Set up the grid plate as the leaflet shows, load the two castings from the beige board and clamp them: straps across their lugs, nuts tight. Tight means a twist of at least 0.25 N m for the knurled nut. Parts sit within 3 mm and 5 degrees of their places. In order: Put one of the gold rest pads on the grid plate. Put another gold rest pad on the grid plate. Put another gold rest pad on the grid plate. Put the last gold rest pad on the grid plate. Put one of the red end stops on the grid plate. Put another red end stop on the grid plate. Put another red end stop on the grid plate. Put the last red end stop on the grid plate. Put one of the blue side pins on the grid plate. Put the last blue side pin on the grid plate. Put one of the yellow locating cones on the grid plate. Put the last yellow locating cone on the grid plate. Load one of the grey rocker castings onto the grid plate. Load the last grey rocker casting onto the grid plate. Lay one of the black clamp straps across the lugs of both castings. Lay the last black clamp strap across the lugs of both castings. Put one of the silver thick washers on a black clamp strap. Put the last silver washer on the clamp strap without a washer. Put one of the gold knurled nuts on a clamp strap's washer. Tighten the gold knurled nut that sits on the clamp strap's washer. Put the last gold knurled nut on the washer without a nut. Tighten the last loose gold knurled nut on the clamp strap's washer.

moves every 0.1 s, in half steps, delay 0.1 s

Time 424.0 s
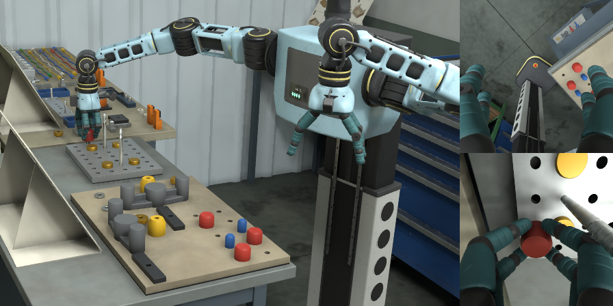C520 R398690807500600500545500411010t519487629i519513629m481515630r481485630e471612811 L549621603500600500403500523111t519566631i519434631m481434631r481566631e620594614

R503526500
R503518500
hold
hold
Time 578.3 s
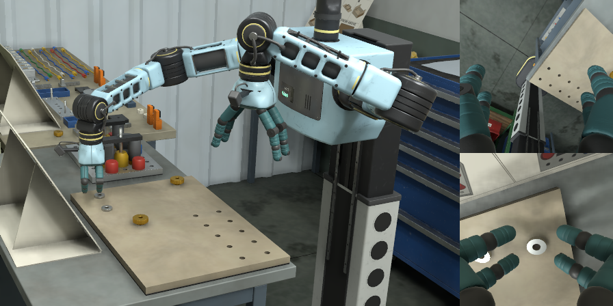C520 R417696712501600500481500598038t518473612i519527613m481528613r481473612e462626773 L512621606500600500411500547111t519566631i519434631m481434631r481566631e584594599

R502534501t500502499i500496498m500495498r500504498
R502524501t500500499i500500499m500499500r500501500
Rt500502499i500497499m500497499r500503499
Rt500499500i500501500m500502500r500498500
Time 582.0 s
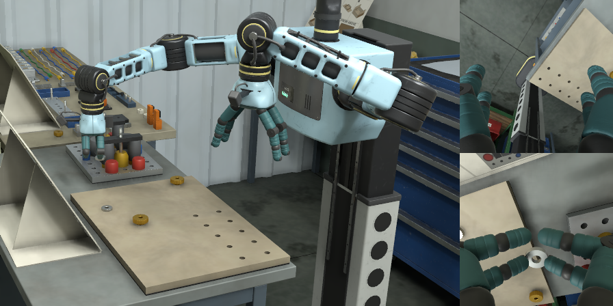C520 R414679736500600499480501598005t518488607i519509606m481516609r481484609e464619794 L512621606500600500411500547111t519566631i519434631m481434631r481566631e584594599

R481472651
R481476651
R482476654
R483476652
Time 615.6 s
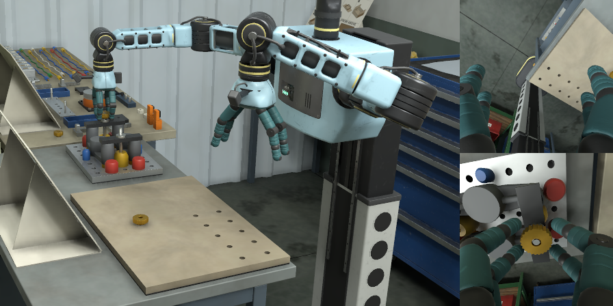C520 R411671803501600500450500587033t519476631i519525631m481524631r481476631e484613823 L512621606500600500411500547111t519566631i519434631m481434631r481566631e584593599

R503498499500352500500
R503498499500352500500e497494501
R503498499500352500500
R502498501500376500500
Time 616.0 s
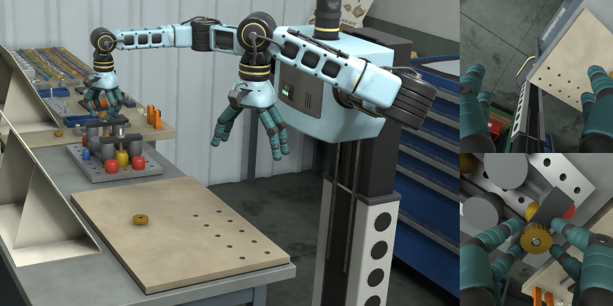C520 R411671803501600500403500525033t519476631i519525631m481524631r481476631e484612823 L512621606500600500411500547111t519566631i519434631m481434631r481566631e584593599

R502498501500418500500
R502498501500458500500
hold
hold
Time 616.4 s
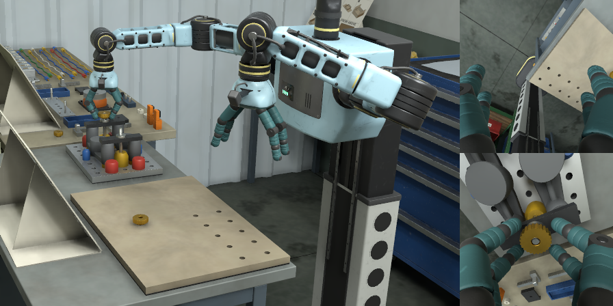C520 R411671803500600500400501490033t519476631i519525631m481524631r481476631e484612823 L512621606500600500411500547111t519566631i519434631m481434631r481566631e584593599

hold
hold
Rt500512500i500488500m500488500r500513500
R503500499500502500500
Rt500504499i500496499m500496499r500503499
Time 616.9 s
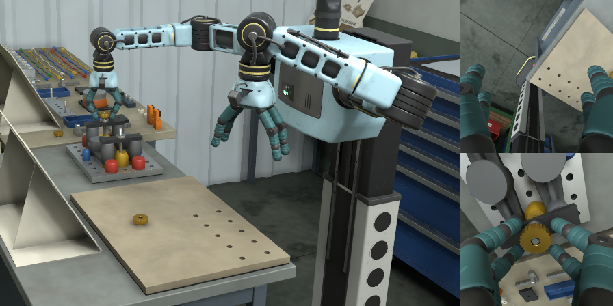C520 R411671803501600500401501490022t519482632i519519631m481519631r481481632e484612823 L512621606500600500411500547111t519566631i519434631m481434631r481566631e584593599

R503498499500506500500t500503497i500494497m500494497r500508496
R502500501500522500500t500509495i500485493m500484493r500517492
R502498501500546500500t500515494i500478490m500478490r500524489
R503496499499580502500t500513495i500480491r500522490
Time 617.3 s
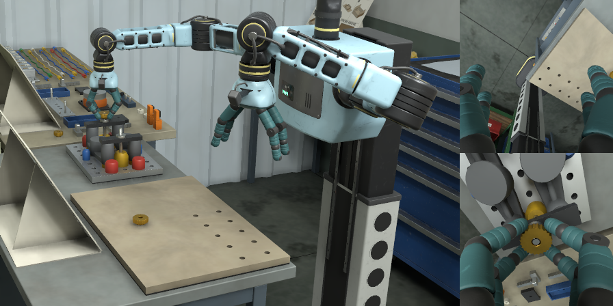C520 R411672803501600500400501496015t519484630i519515630m481515630r481484630e484612823 L512621606500600500411500547111t519566631i519434631m481434631r481566631e584593599

R503496499499612502500
R503496499499632502500r500521490
R503496499500642500500
R503496499500646500500
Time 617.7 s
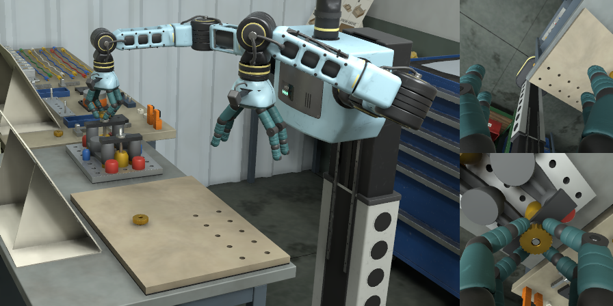C520 R411672803501600500414501550013t520486630i519515630m481514630r481485630e484612823 L512621606500600500411500547111t519566631i519434631m481434631r481566631e584593599

R501496498500648500500
R501496498500650500500
R501496498500650500500
R501496498502648501500
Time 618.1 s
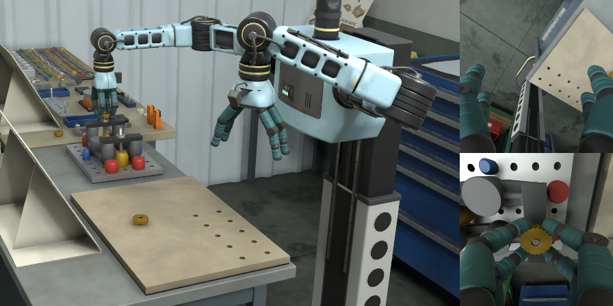C520 R411672803501600499475501597013t520486630i519515630m481514630r481485630e484612823 L512621606500600500411500547111t519566631i519434631m481434631r481566631e584593599

R501496498502648501500
R501496498502648501500
R501496498499648502500
R500496500499648502500
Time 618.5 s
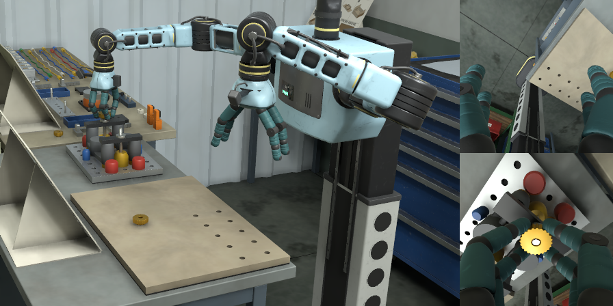C520 R411672803501600500551500586013t520486629i519515630m481514630r481485630e485612823 L512621606500600500411500547111t519566631i519434631m481434631r481566631e584593599

R500496500499648502500
R500496500500650500500
R500496500500650500500
R500496500500650500500
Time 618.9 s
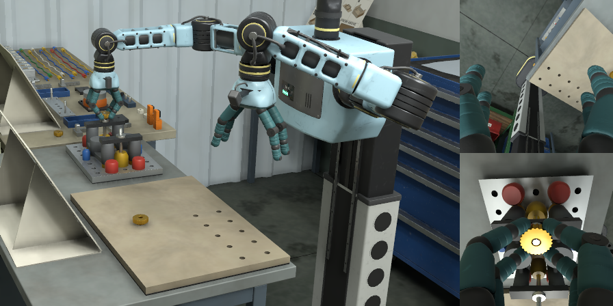C520 R411672803500600499597500523013t520486629i519515630m481514630r481485630e485613824 L512621606500600500411500547111t519566631i519434631m481434631r481566631e584593599

R500496500500648500500
R502496501500648500500
R502496501500648500500
R502496501500648500500
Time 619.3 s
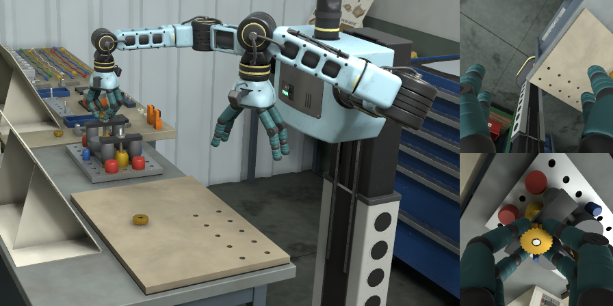C520 R411672803500600500585500447013t520486629i519515630m481514630r481485630e485613824 L512621606500600500411500547111t519566631i519434631m481434631r481566631e584593599

R502496501500648500500
R502496501500648500500e494496499
R502496501500650500500
R502496501500650500500
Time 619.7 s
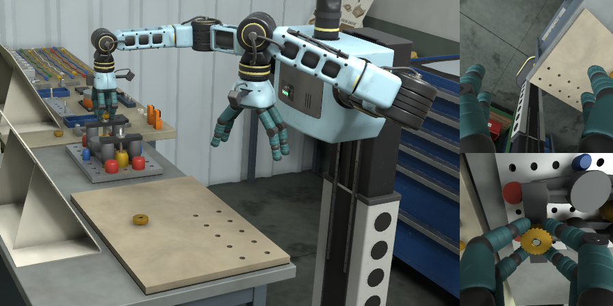C520 R411672803500600500522500402013t520486629i519515630m481514630r481485630e485612824 L512621606500600500411500547111t519566631i519434631m481434631r481566631e584593599

R503496499500650500500
R503496499500648500500
R503496499500640500500t498510496i501480491m501481491r501521490
R503496499500604500500
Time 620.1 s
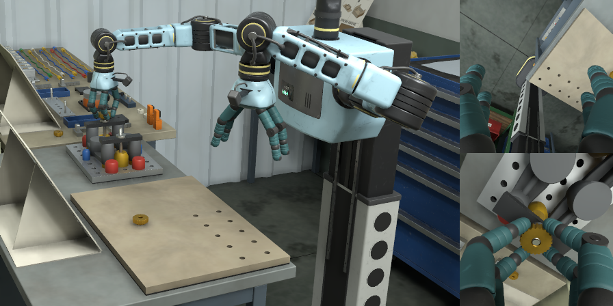C520 R411672803500600500445500416013t520486629i519515630m481514630r481485630e485612824 L512621606500600500411500547111t519566631i519434631m481434631r481566631e584593599

R503496499500562500500
hold
Ri501481491m501481491r501521490
Ri501481491m501481491r501521490
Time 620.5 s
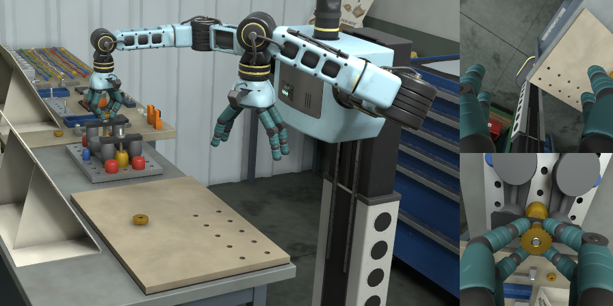C520 R411672803501600500420501440013t519486630i519515630m481514630r481485630e484612823 L512621606500600500411500547111t519566631i519434631m481434631r481566631e584593599

Ri501481491m501481491r501521490
Rt499508497i501485493m501485493r501516492
Rt500503499i500495498m500495498r500506498
R503496499500494500500t500499500i500501500m500501500r500499500
R503496499500476500500t500497500i500503500m500503500r500497500
R503498499500452500500t500495500i500505500m500505500r500496500
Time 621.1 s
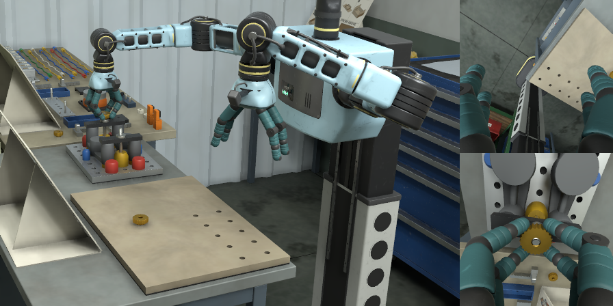C520 R411672803501600500420501440016t520484630i519516630m481516630r481483631e484612823 L512621606500600500411500547111t519566631i519434631m481434631r481566631e584593599

R503498499500418500500t499492500i500507500m500507500r500493500
R503498499500388500500t499493501m500507501r500493500
R502498501500368500500t499496501i500504501m500504501r500496500
R502498501500358500500t500499501
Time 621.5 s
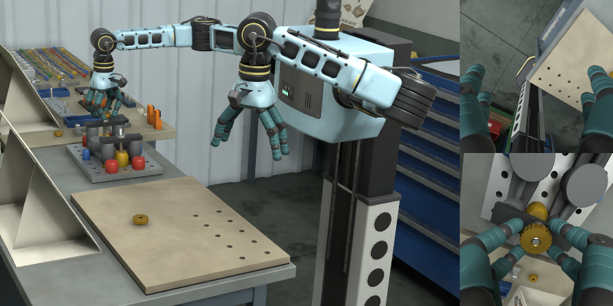C520 R411672803500600500445501416029t519477630i519522630m481522631r481477631e484612823 L512621606500600500411500547111t519566631i519434631m481434631r481566631e584593599

R502498501500354500500
R503498499500352500500
R504498500500352500500
R504500500500352500500
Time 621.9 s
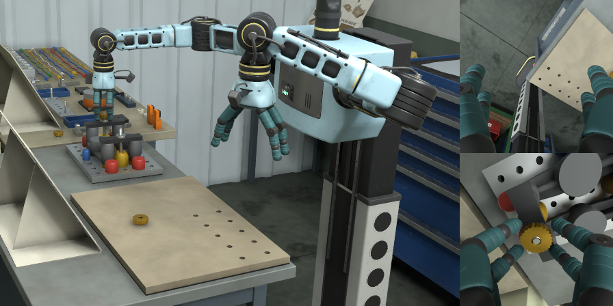C520 R411672803500600500528500404033t519476631i519524631m481524631r481476631e485613823 L512621606500600500411500547111t519566631i519434631m481434631r481566631e584593599

R504498500499352502500
R503498499499352502500
R503498499499352502500
R502498501502352501500
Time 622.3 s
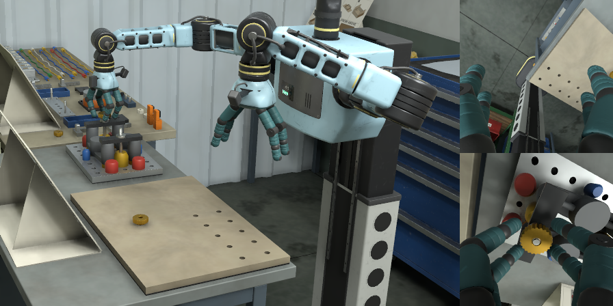C520 R411672803500600499588500453033t519476631i519524631m481524631r481476631e485612824 L512621606500600500411500547111t519566631i519434631m481434631r481566631e584593599

R502498501502352501500
R502498501502352501500
R503498499500352500500
R503498499500352500500
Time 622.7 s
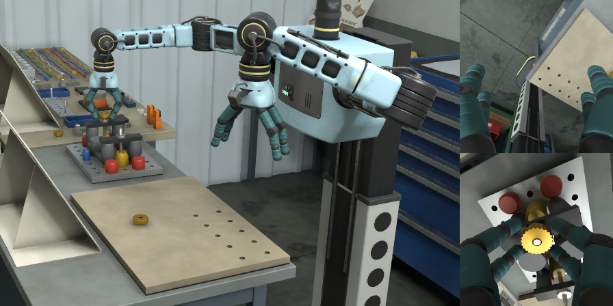C520 R411672803500600500595500530033t519476631i519524631m481524631r481476631e485613824 L512621606500600500411500547111t519566631i519434631m481434631r481566631e584593599

R503498499500352500500
R503498499500352500500
R503498499500352500500e497494501
R503498499500350500500
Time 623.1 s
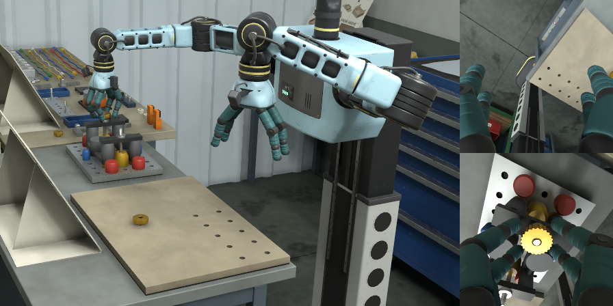C520 R411672803500600500546500589033t519476631i519524631m481524631r481476631e484613823 L512621606500600500411500547111t519566631i519434631m481434631r481566631e584593599

R502498501500350500500
R502500501500352500500
R502500501500352500500
R502500501500352500500
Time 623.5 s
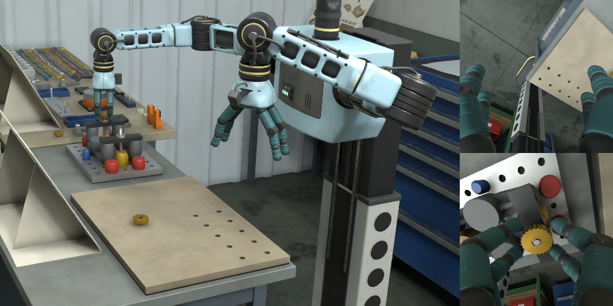C520 R411672803501600500478500597033t519476631i519524631m481524631r481476631e484612823 L512621606500600500411500547111t519566631i519434631m481434631r481566631e584593599

R503498499500352500500
R504498500500352500500
R503498499500352500500
R502498501500358500500
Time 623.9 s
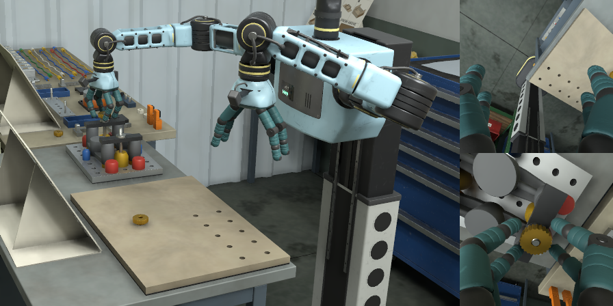C520 R411672803500600500410500544033t519476631i519524631m481524631r481476631e484612823 L512621606500600500411500547111t519566631i519434631m481434631r481566631e584593599

R502498501500396500500
R503498499500438500500
hold
hold
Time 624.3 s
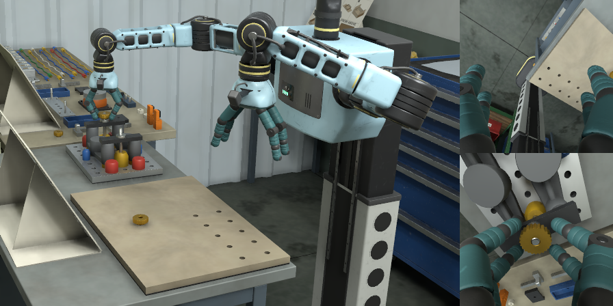C520 R411672803500600500400500491033t519476631i519524631m481524631r481476631e484612823 L512621606500600500411500547111t519566631i519434631m481434631r481566631e584593599

hold
hold
R502498501500502500500t500506500i500494500m500494500r500505500
Rt500512500i500488500m500488500r500511500
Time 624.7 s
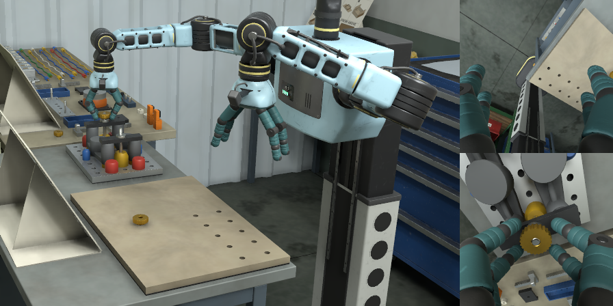C520 R411672803500600500401500489030t519477631i519523631m481523631r481477631e484612823 L512621606500600500411500547111t519566631i519434631m481434631r481566631e584593599

Rt500511500i500488500r500511500
R503498499500506500500t500503500i500494500m500494500r500505500
R503498499500522500500t500504498i500495498m500495498r500504498
R503500499500546500500t500510495i500486493m500485493r500513494
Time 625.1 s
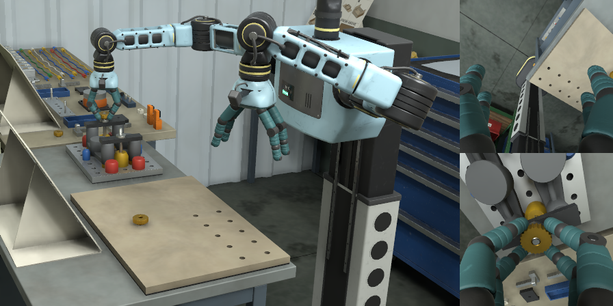C520 R411672803500600500400500493017t519483632i519516632m481516632r481483631e484612823 L512621606500600500411500547111t519566631i519434631m481434631r481566631e584593599

R503500499500582500500t500515493i500479489m500478489r500521490
R503498499500612500500t499512495i500484493m500483492r500516493
R503498499500632500500i500484493m500483492r500517493
R503496499500642500500t499513495i500482492m500481491r500519492
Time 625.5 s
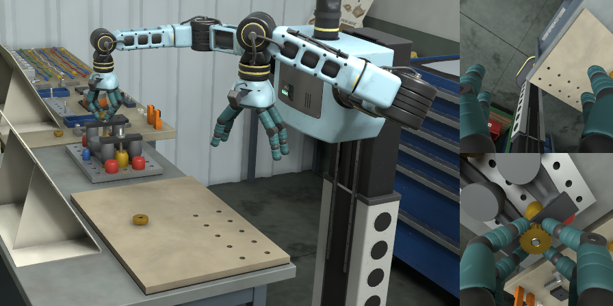C520 R411672803501600500409501542013t519485630i519514630m481514631r481484630e484613823 L512621606500600500411500547111t519566631i519434631m481434631r481566631e584593599

R503496499499646502500t499514494i500480490m500478489r500521490
R503496499499648502500t499515494i500479490m500477489r500522490
R503496499499648502500
R503498499500650500500
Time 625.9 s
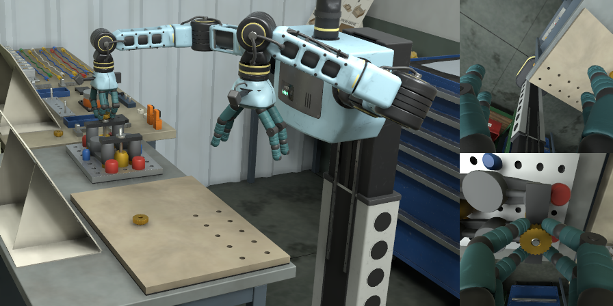C520 R411672803501600500465501594012t519486630i519514630m481514631r481485630e485613823 L512621606500600500411500547111t519566631i519434631m481434631r481566631e584593599

R503498499500650500500
R503496499500650500500
R503496499500648500500
R501496498500648500500
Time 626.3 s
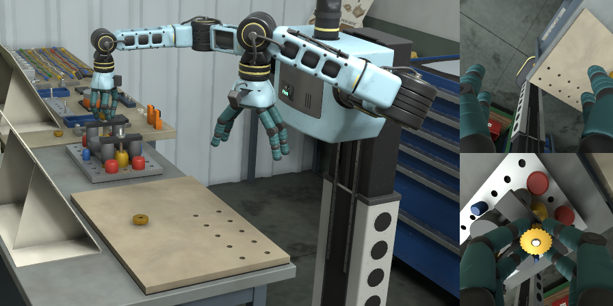C520 R411672803500600499543500590012t519486630i519514630m481514631r481485630e485613824 L512621606500600500411500547111t519566631i519434631m481434631r481566631e584593599

R501498498500648500500
R501498498502648501500
R501498498502648501500
R501496498500648500500
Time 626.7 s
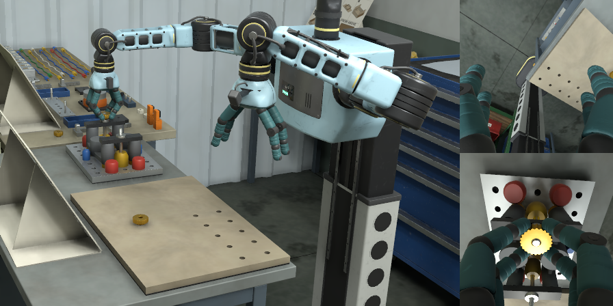C520 R411672803500600500594500533012t519486630i519514630m481514631r481485630e485613824 L512621606500600500411500547111t519566631i519434631m481434631r481566631e584593599

R501496498500650500500
R501498498500650500500e497494501
R501498498500650500500
R501496498500648500500
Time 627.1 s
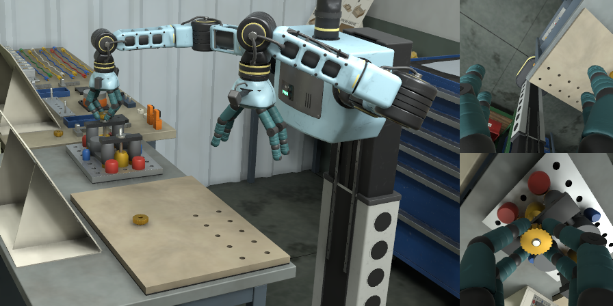C520 R411672803500600500589500455012t519486630i519514631m481514631r481485630e485612824 L512621606500600500411500547111t519566631i519434631m481434631r481566631e584593599

R500498500500648500500
R500498500500648500500
R502498501502648501500
R502498501502648501500
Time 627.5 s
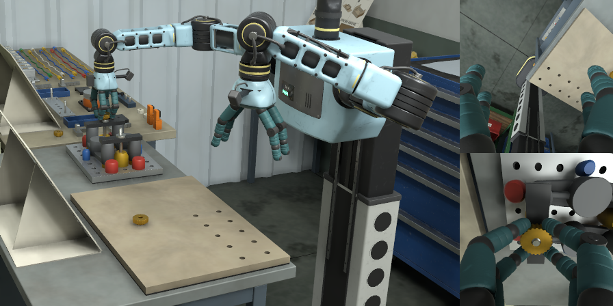C520 R411672803500600500531500405012t519486630i519514630m481514631r481485630e485612824 L512621606500600500411500547111t519566631i519434631m481434631r481566631e584593599

R502498501500648500500
R500498500500650500500
R500498500500650500500
R502498501500642500500
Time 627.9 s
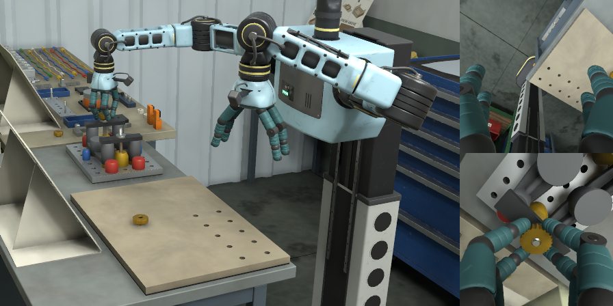C520 R411672803500600500454501411012t519486630i519514630m481514631r481485630e484612823 L512621606500600500411500547111t519566631i519434631m481434631r481566631e584593599

R502498501500604500500
R502496501500562500500
hold
hold
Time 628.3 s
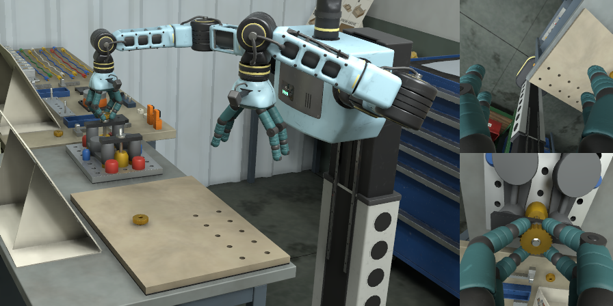C520 R411672803501600500420501440012t519486630i519514630m481514631r481485630e484613823 L512621606500600500411500547111t519566631i519434631m481434631r481566631e584593599

hold
hold
R502496501499498502500t499511496i500483493m500482492r500516493
R502496501499494502500t500504499i500494498m500494498r500506498
R502498501500476500500t500499500i500501500m500501500r500499500
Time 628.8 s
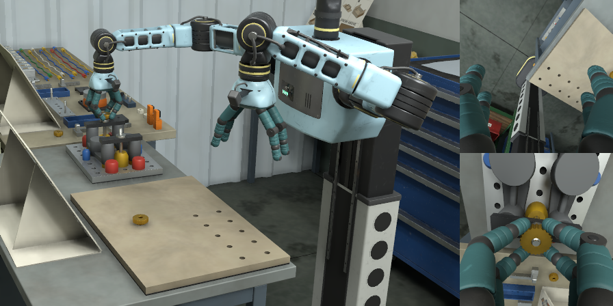C520 R411672803500600500419500441013t519486631i519514631m481514631r481485630e485612824 L512621606500600500411500547111t519566631i519434631m481434631r481566631e584593599

R502498501500452500500t500497500i500503500m500503500r500497500
R503498499502418501500t500495500i500504500m500505500r500496500
R503498499502388501500t499492500i500508500m500509500r500492500
R503498499500366500500t499492500i500508500m500509500
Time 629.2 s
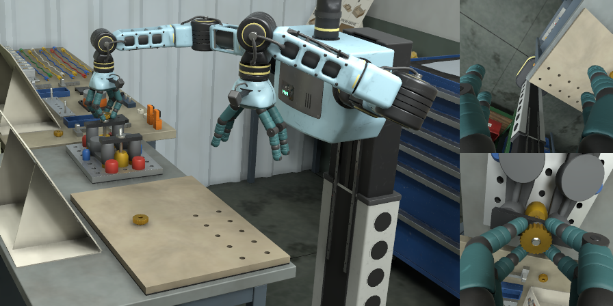C520 R411672803500600500438500422022t519481631i519519631m481519631r481481631e485612824 L512621606500600500411500547111t519566631i519434631m481434631r481566631e584593599

R503498499500356500500t499495500i500505500m500505500r500497500
R503498499500354500500t500499500i500501500m500501500
R503500499500352500500
R502498501500352500500
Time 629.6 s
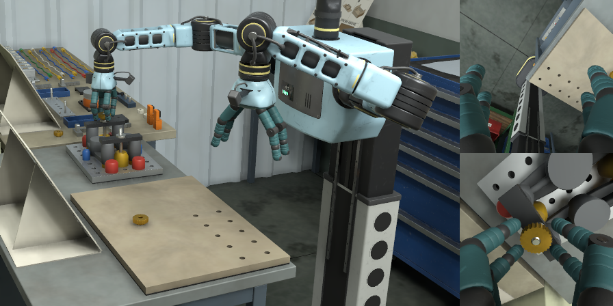C520 R411672803500600500509500400033t519475631i519524631m481525631r481476631e485612824 L512621606500600500411500547111t519566631i519434631m481434631r481566631e584593599

R502498501500352500500
R502498501502352501500
R503498499502352501500
R503498499502352501500
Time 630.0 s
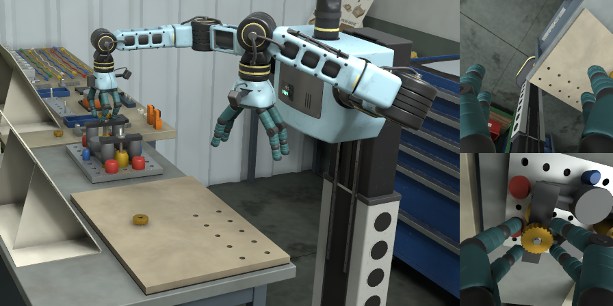C520 R411672803500600500577500436032t519476631i519524631m481524631r481476631e485613824 L512621606500600500411500547111t519566631i519434631m481434631r481566631e584593599

R504498500500352500500
R504500500500352500500
R504500500500350500500
R503498499500350500500
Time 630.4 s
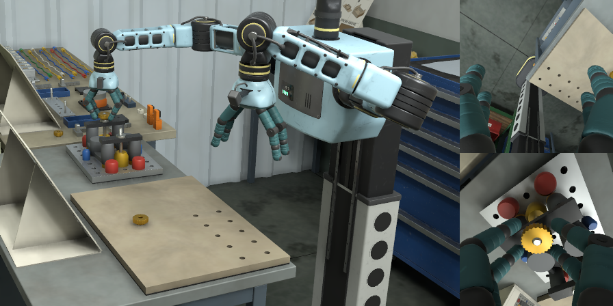C520 R411672803500600500599500510032t519476631i519524631m481524631r481476631e485613824 L512621606500600500411500547111t519566631i519434631m481434631r481566631e584593599

R503498499500352500500
R503498499500352500500
R502498501500352500500e496494500
R502498501500352500500
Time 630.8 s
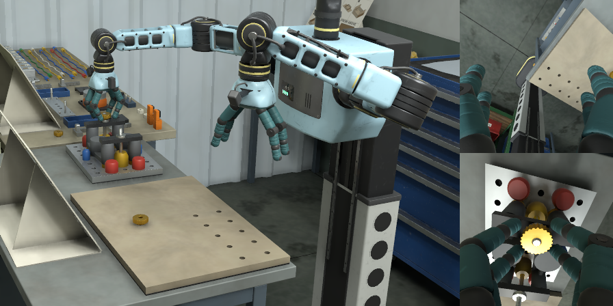C520 R411672803500600500562500578032t519476631i519524631m481524631r481476631e485613823 L512621606500600500411500547111t519566631i519434631m481434631r481566631e584593599

R502498501499352502500
R502498501500352500500
R503498499500352500500
R503498499500352500500
